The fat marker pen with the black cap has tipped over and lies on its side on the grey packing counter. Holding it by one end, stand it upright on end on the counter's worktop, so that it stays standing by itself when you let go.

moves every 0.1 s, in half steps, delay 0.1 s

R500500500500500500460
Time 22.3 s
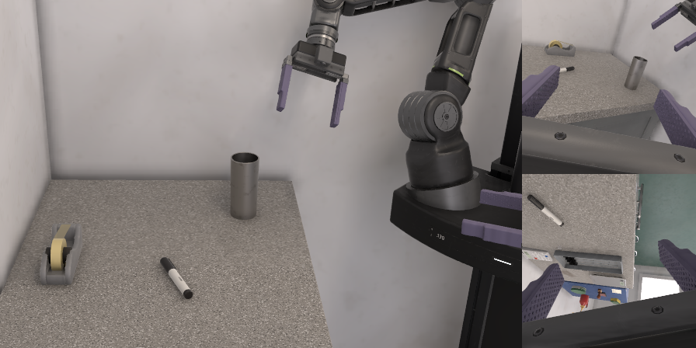C525 R529635613485573434594531512110e623575668 L596644530412507548547496588110e734619522

R491504495506500497460
R478510487513500494460
R459518475523500489460
R443526465530502484460
R430536458534500484465
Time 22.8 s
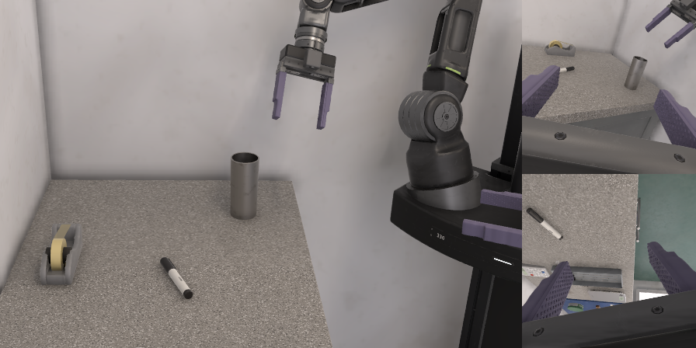C525 R521639608491584446597520516078e608568662 L596644530412507547547496588110e734619522

R422544455532498484500
R418548454529498486500
R415550452525498489500
R418552454519496490500
R420554454515494490500
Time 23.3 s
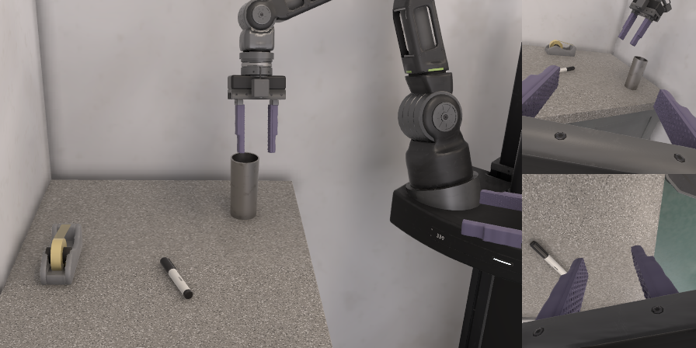C525 R499652595506595470597501523052e571566645 L596644530412507547547496588110e734619522

R420556454511494493500
R420556454507492495500
R422558455504490498500
R424560453500490498500
R426562453496488499500
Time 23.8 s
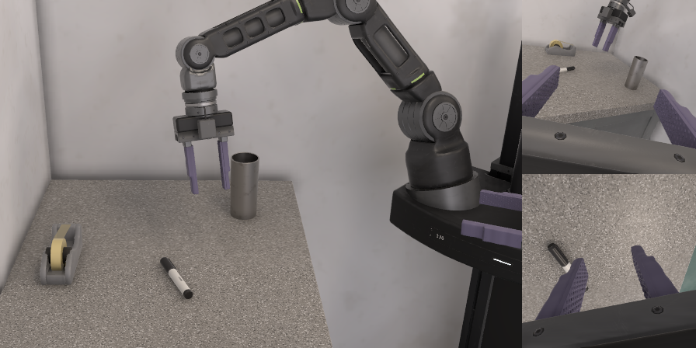C525 R477669581515596477595493530052e543582628 L596644529412507547547496588110e734619522

R427566451490486499500
R436562454486484502500
R449552460482486502500
R464538470482488504500
R475526477484490504500
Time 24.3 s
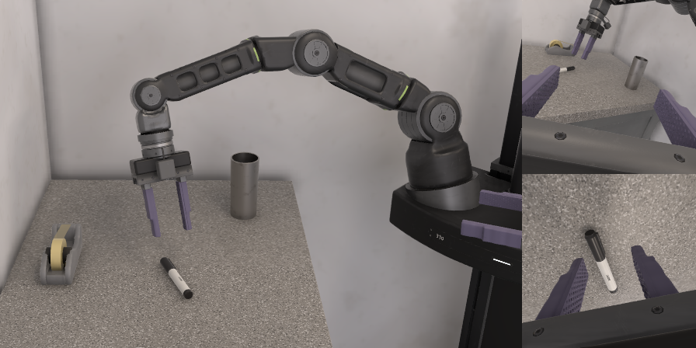C525 R462685569519593468590496544052e527605619 L595644530412507547547496588110e734619522

R486514486488494503500 L502498502
hold
hold
hold
hold
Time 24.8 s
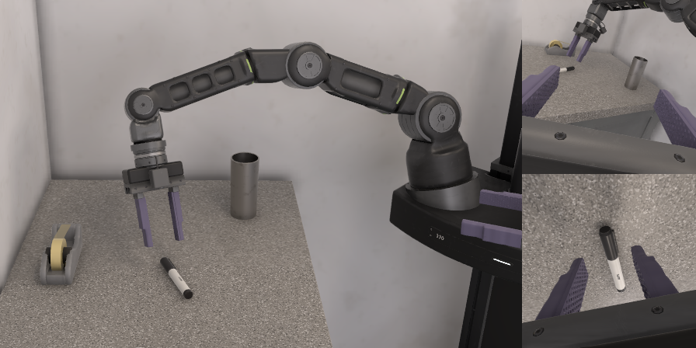C525 R460687567519591464589500546052e526609619 L595644530412507548547496588110e734619522

hold
R502498502
hold
R502496502
hold
R502498502
R504504499
R505524495
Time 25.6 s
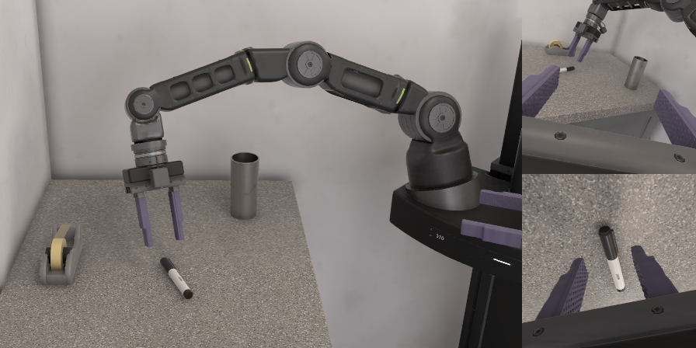C525 R460687567519591464589500546052e526608619 L595644530412507548547496588110e734619522

R509540491
R507544491500502500500
R505538493
R503528496
R504518498
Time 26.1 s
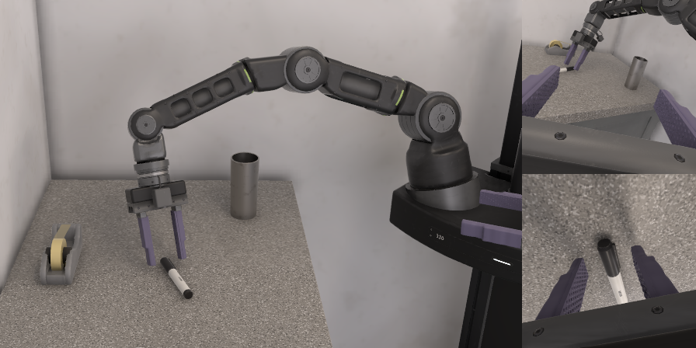C525 R461698565519591464589500545052e525611618 L595644530412507548547496588110e734619522

hold
hold
R502498502500500500461
hold
hold
hold
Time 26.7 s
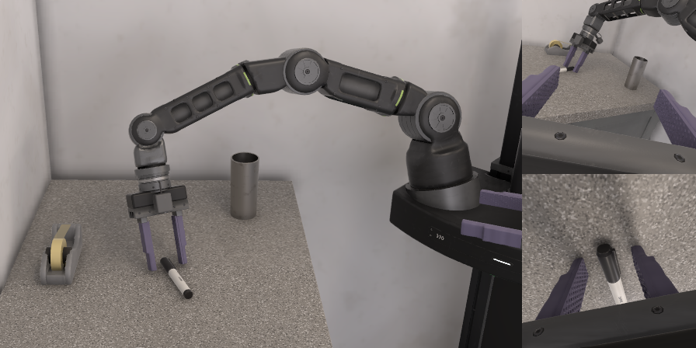C525 R462699565519591464589500545049e525612618 L595644530412507548547496588110e734619522

hold
hold
hold
hold
hold
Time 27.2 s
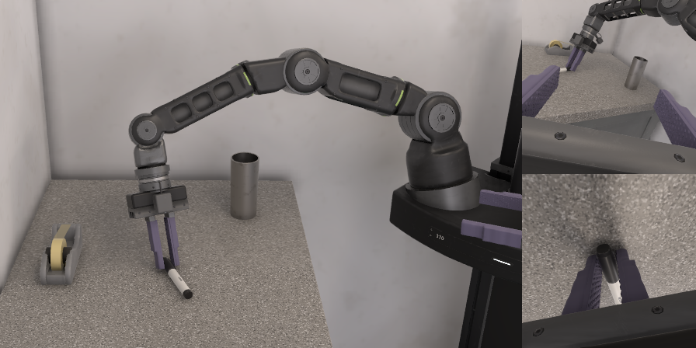C525 R462699565519591464589500545019e525612618 L595644530412507548547496588110e734619522

R500486500
R498468498502498502500
R494454499509494511500
R486448498519490524500
R479446495528484533500
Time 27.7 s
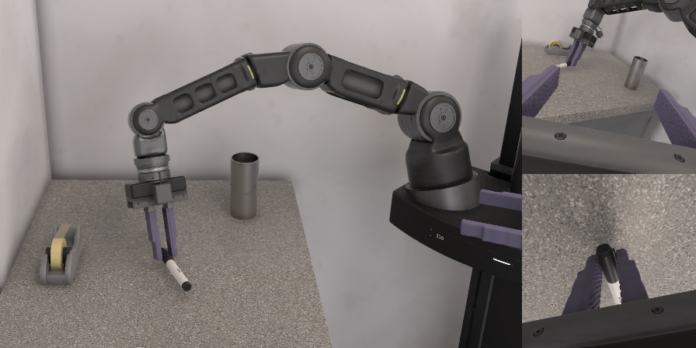C525 R460690564512595471587504549019e528605615 L595644530412507548547496588110e734619522

R473446493535482538500
R468450490537482540500
R465452490535480540500
R461454491535480540500
R458456489536482542500
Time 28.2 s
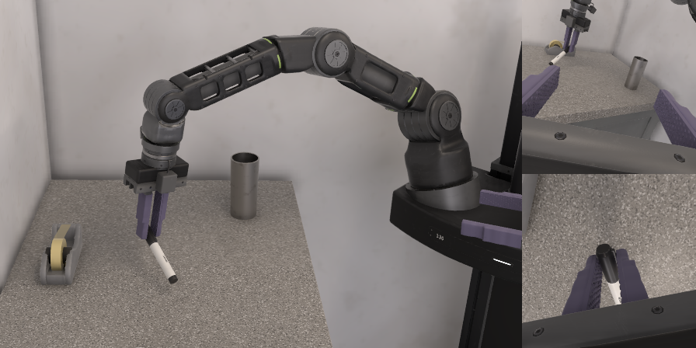C525 R450677562478598503573514567019e537597603 L595644530412507548547496588110e734619522

R458464489538482542500
R458470489538480542500
R461480491536480542500
R465490492535482540500
R469498494535482540500e528512452
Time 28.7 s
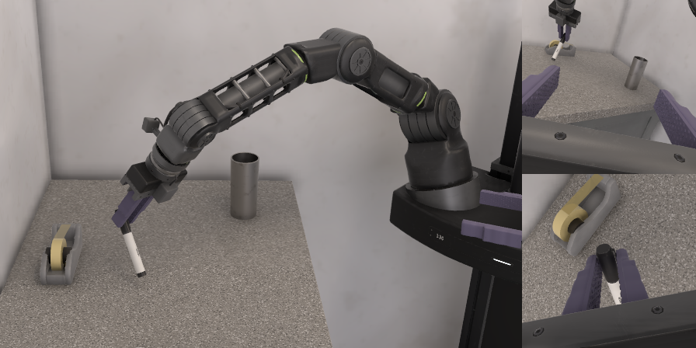C525 R439670559441577526554512583019e545596589 L596644530412507548547496588110e734619522

R473502495538480542500e530516450
R481504496533482538500
R490504497526486531500
R494502501521488524500
R496500502516492516500
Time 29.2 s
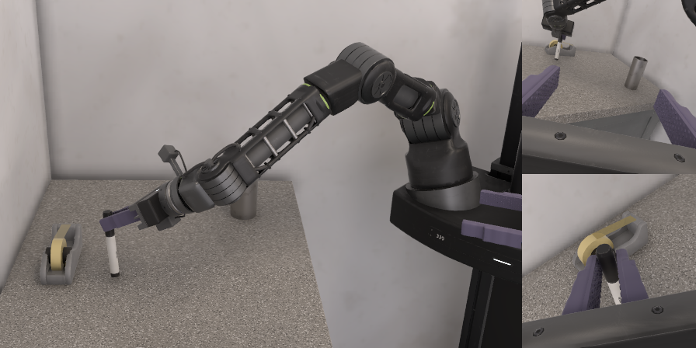C525 R434671557417546533538502593019e553600577 L596644529412507548547496588110e734619522

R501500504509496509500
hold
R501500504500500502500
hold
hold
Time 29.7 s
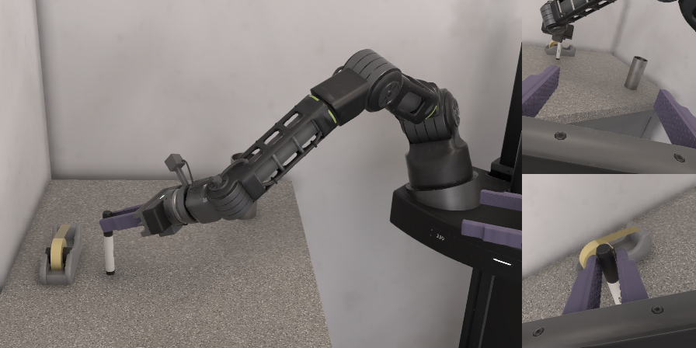C525 R434671557415540533536500593019e554602575 L596644529412507548547496588110e734619522

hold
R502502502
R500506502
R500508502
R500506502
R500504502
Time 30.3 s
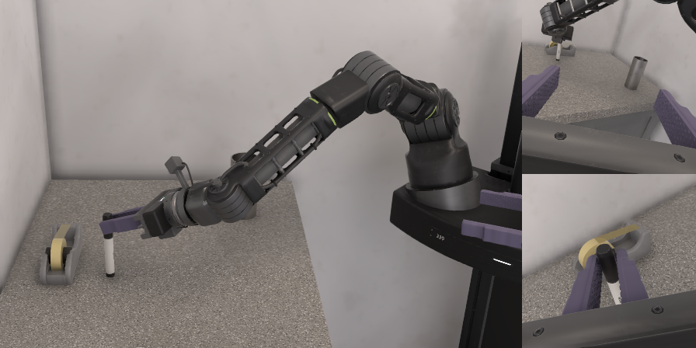C525 R434672557415540533536500593019e554603575 L596644529412507548547496588110e734619522

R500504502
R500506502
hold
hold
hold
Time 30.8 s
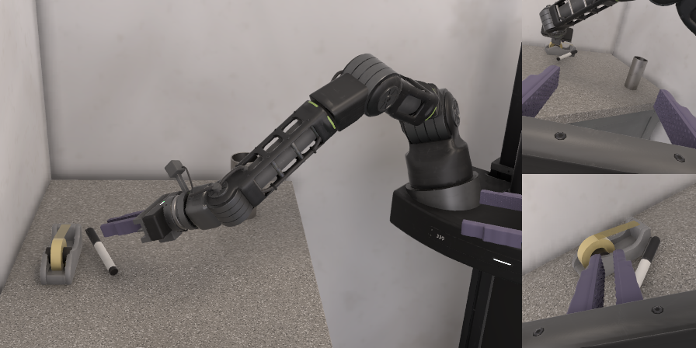C525 R434674557415540533536500593013e554604574 L596644529412507548547496588110e734619522

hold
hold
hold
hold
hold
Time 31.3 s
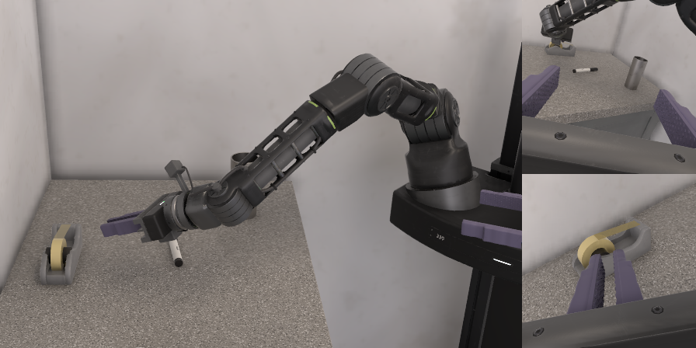C525 R434674557415540533536500593013e554604574 L596644529412507548547496588110e734619522

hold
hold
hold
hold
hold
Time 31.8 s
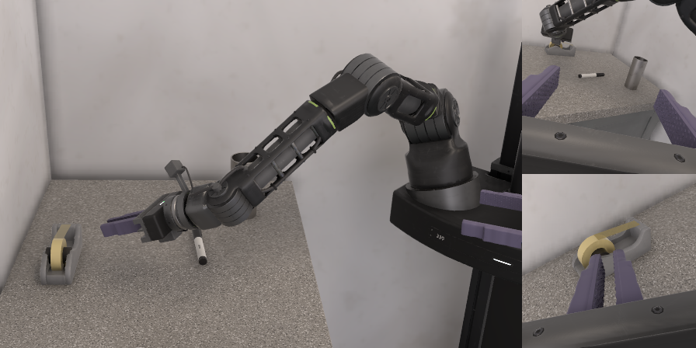C525 R434674557415540533536500593013e554604574 L596644529412507548547496588110e734619522

hold
hold
R509502511491502495539
R519502524481504490500
R531502538470508484500
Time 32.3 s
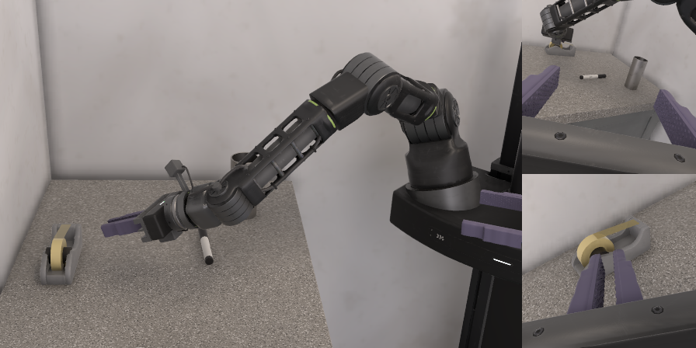C525 R435674559416544532537503593014e554599577 L596644529412507548547496588110e734619522

R541502549461512477500
R550502558456516473500
R557504565454518470500
R561504569453522466500
R561502569455524463500
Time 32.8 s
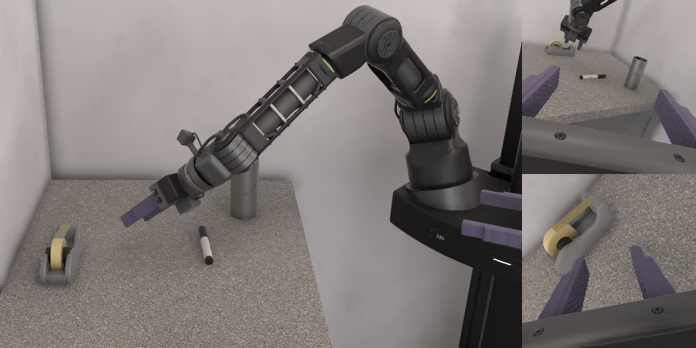C525 R448675573433572520552527581052e555579600 L596644529412507548547496588110e734619522

R561504567457526463500
R561506565461528461500
R560512561462530458500
R557516555466532458500
R555524552470532455500
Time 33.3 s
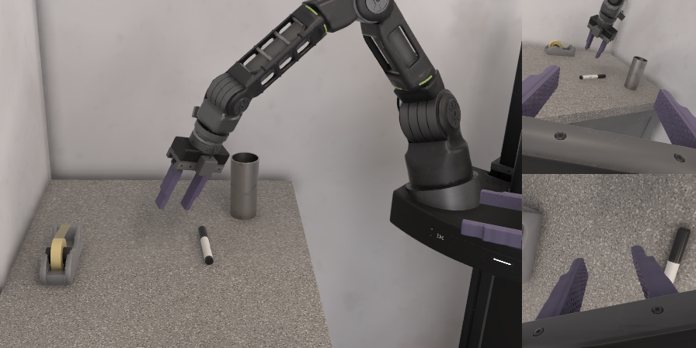C525 R464678590466594501581529551052e554573625 L596644530412507548547496588110e734619522

R550530544472532455500
R540532531477528461500
R531530520482524468500
R522526515489518475500
R513518510494510483500
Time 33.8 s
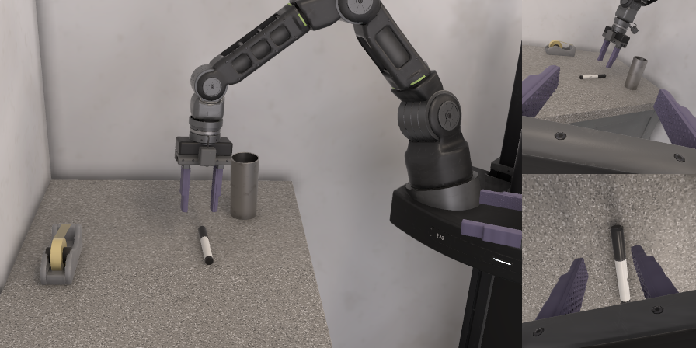C525 R475686599498599485597505523052e548578629 L595644530412507548547496588110e734619522

R507510505497504490500
hold
hold
hold
R500520500500502500500
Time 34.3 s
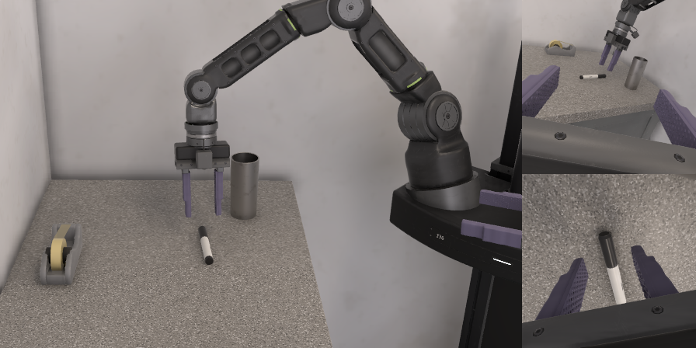C525 R476688600504598483598500520052e546579628 L595644530412507548547496588110e734619522

R500542498500504500500
R500546498
R502538498
R502528500
R502518500
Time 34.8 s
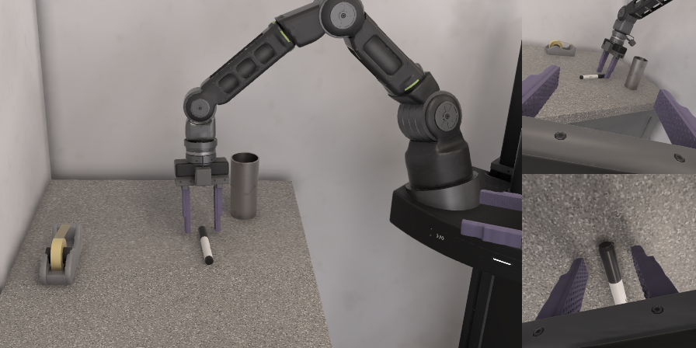C525 R476698599504598483598500518052e542583626 L595644530412507548547496588110e734619522

R502508502
hold
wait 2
R500498500500500500460
R500498500500500500460
R502498502500500500460
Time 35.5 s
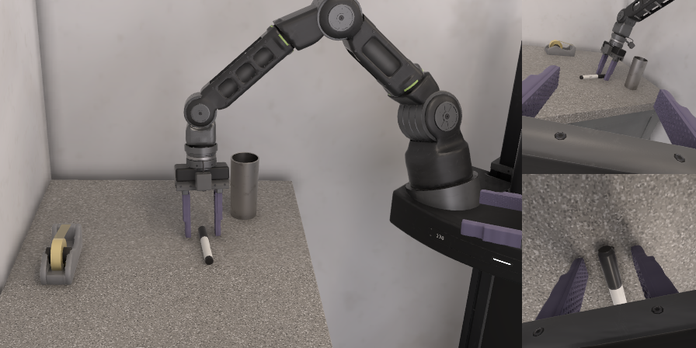C525 R476699599504598483598500518052e541584626 L595644530412507548547496588110e734619522

R502498502
R502498502500500500466
hold
hold
hold
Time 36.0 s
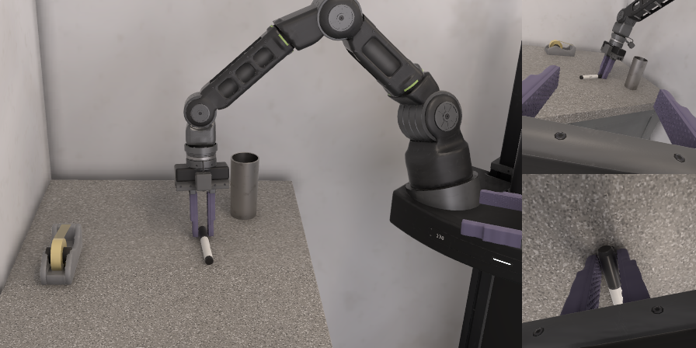C525 R476699599504599483598499518018e541584626 L595644530412507548547496588110e734619522

hold
R500498502498500502492
R500488502500500502500
R500470500502500502500
R496456501511496507500
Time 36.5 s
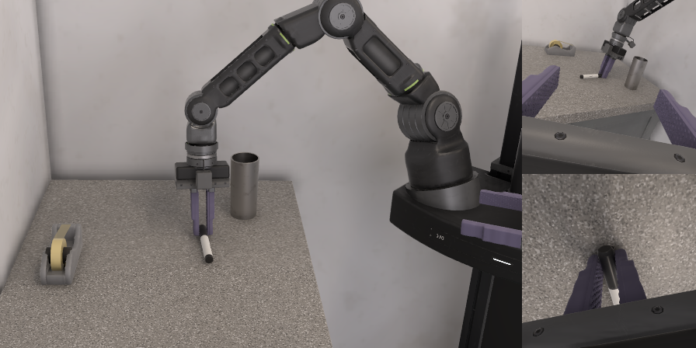C525 R476697599502599484598501518017e543582626 L595644530412507548547496588110e734619522

R494448501524488515500
R490446503535482524500
R486446504542480527500
R482448502544480531500
R480450503546478530500
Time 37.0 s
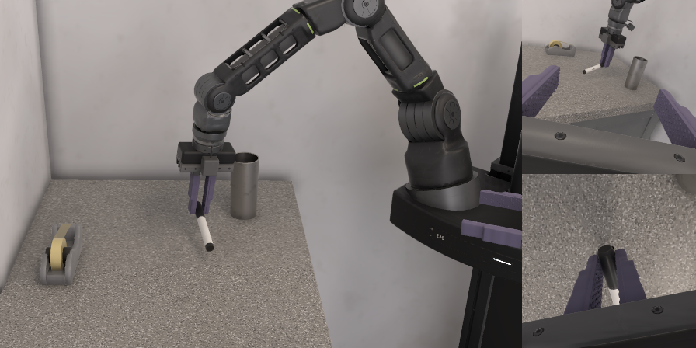C525 R473683600482597514593512536017e553575620 L595644530412507548547496588110e734619522

R478452503546478530500
R476456503546478532500
R476460501546478532500e521500455
R478466501546478530500
R480476501544478531500
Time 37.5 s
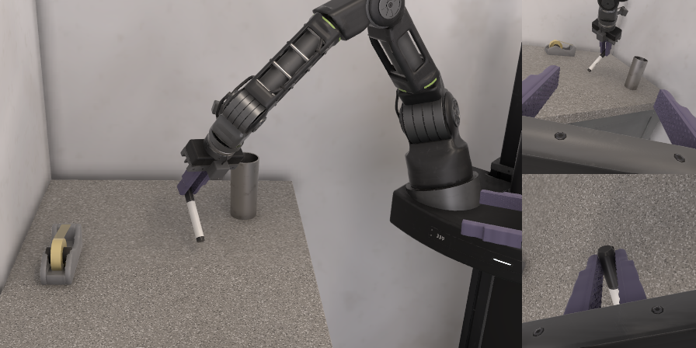C525 R466672600450574544578516560017e559574608 L596644529412507548547496588110e734619522

R482484502544478531500
R484492502544478533500
R486498500544478533500
R488498502542480529500
R492498503535484524500
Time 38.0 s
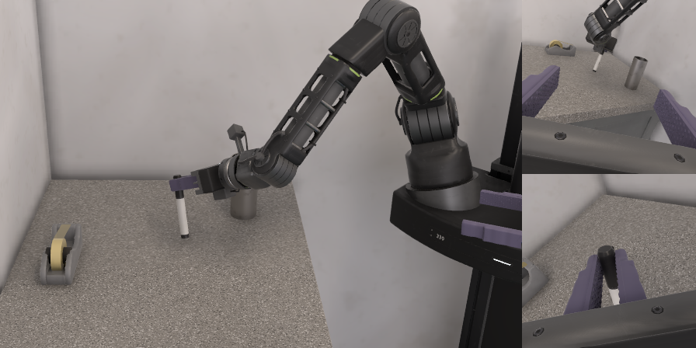C525 R462670600423534554560507580017e564582587 L596644529412507548547496588110e734619522

R498500502526488517500
R500500502518492512500
R500500502511494509500
hold
hold
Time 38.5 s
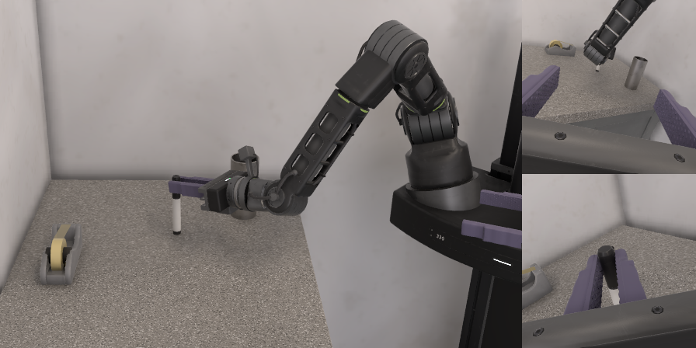C525 R461670599416517552553500585017e565589578 L596644529412507548547496588110e734619522

hold
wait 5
R501502504
R501506504
R500508502
R500506502
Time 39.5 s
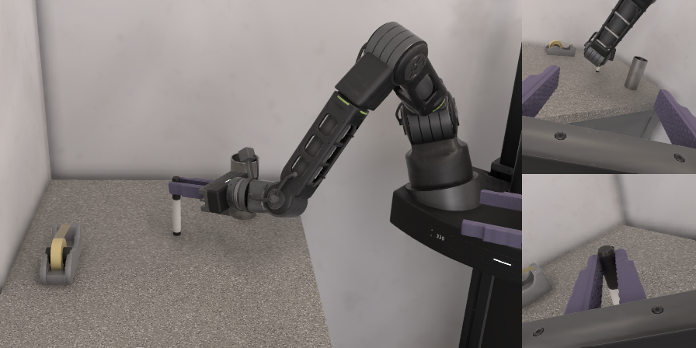C525 R461671600417517552553500585017e565590577 L596644529412507548547496588110e734619522

R500504502
R500504502
hold
hold
R500502502500500500529
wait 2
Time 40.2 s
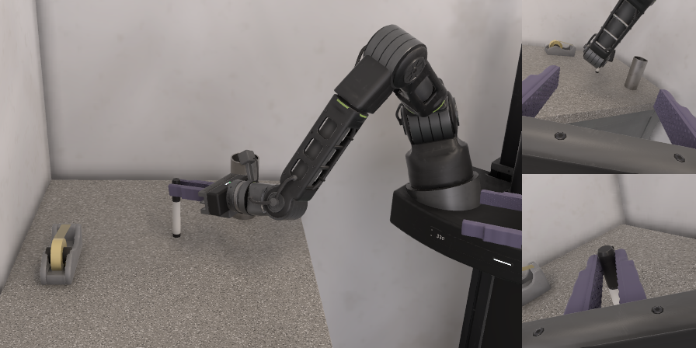C525 R461672600417517553553500585017e564591577 L596644529412507548547496588110e734619522

hold
hold
hold
hold
hold
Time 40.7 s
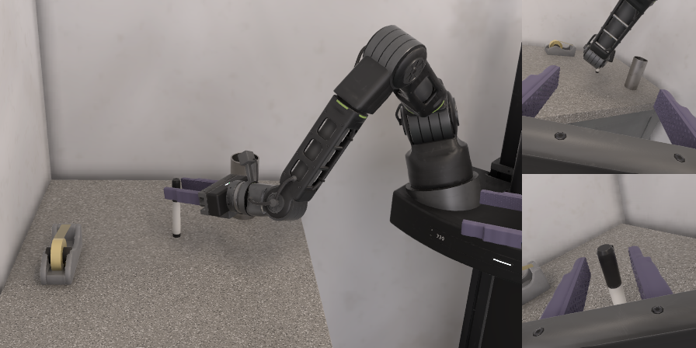C525 R461672600417517553553500585046e564591577 L596644529412507548547496588110e734619522

R508496497498500496500
R519492490495500491500
R534486482490500485500
R549478472485500480500
R560470464483500474500
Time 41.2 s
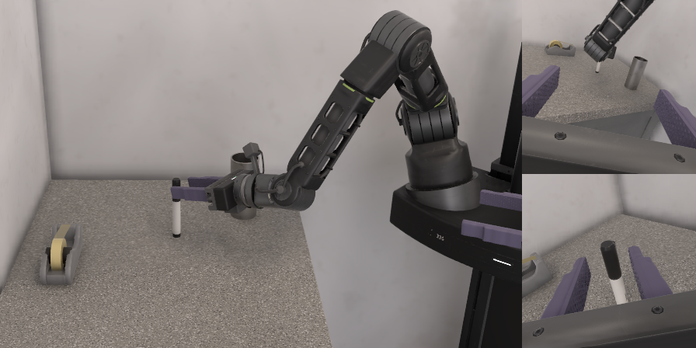C525 R468669595419530550553500585046e568581585 L596644529412507548547496588110e734619522

R566466463484502472500
R562466464485502474500
R554468467485500478500
R545472474490500481500
R534478484492502487500
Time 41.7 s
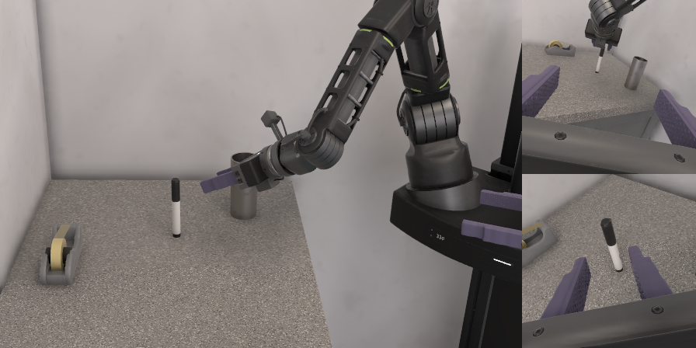C525 R484660585428554544553500585046e573568604 L596644529412507548547496588110e734619522

R519486492495502493500
R508494497
R502498500500500498500
hold
hold
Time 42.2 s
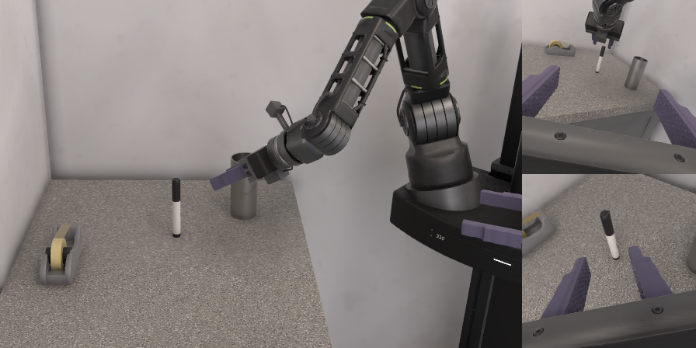C525 R487659584431558544553500585046e573567607 L596644529412507548547496588110e734619522

hold
hold
hold
hold
hold
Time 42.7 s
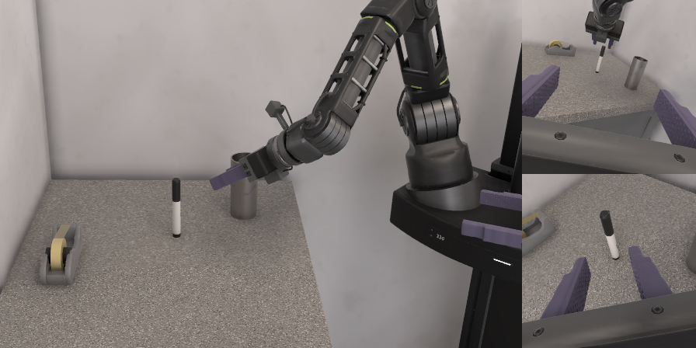C525 R487659584431558544553500585046e573567607 L596644529412507548547496588110e734619522

hold
hold
hold
hold
hold
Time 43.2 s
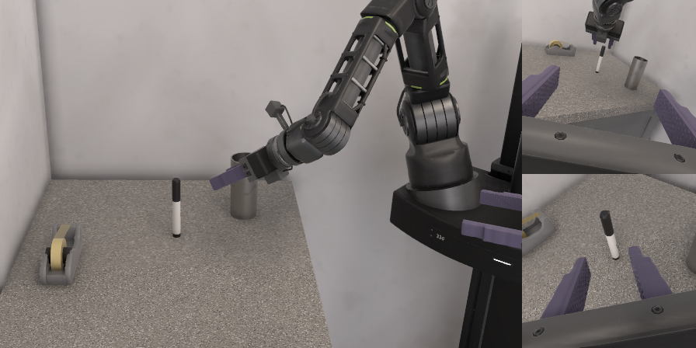C525 R487659584431558544553500585046e573567607 L596644529412507548547496588110e734619522

done
